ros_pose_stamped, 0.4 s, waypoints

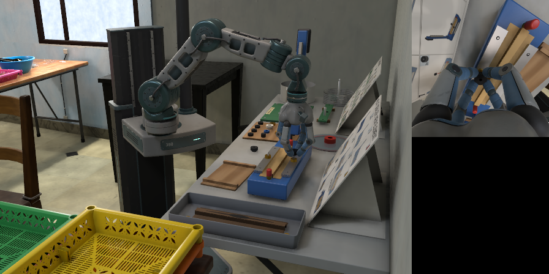R 538 259 105, 0 0 -100, -95 -32 0, 21, tips 0 -19 157, 20 0 157, 0 21 157, -20 0 157. Base. Camera 1571 -578 613, -84 43 -33, 46 89 -2
pose: {position: {x: 0.5383, y: 0.2590, z: 0.1053}, orientation: {x: 0.813, y: -0.582, z: 0.000, w: 0.002}}
gripper: {position: 0.0207}
thumb: {thumb_x: 0.0000, thumb_y: -0.0191, thumb_z: 0.1566}
index: {index_x: 0.0197, index_y: 0.0000, index_z: 0.1570}
middle: {middle_x: 0.0000, middle_y: 0.0206, middle_z: 0.1571}
ring: {ring_x: -0.0201, ring_y: 0.0000, ring_z: 0.1566}
base: {forward: 0.0000, left: 0.0000, turn_left: 0.000}

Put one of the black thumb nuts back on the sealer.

pose: {position: {x: 0.5386, y: 0.2597, z: 0.1041}, orientation: {x: 0.835, y: -0.550, z: 0.001, w: 0.001}}
gripper: {position: 0.0061}
thumb: {thumb_x: 0.0000, thumb_y: -0.0010, thumb_z: 0.1475}
index: {index_x: -0.0083, index_y: 0.0000, index_z: 0.1400}
middle: {middle_x: 0.0000, middle_y: -0.0082, middle_z: 0.1399}
ring: {ring_x: 0.0076, ring_y: 0.0000, ring_z: 0.1397}
base: {forward: -0.0003, left: 0.0000, turn_left: 0.000}
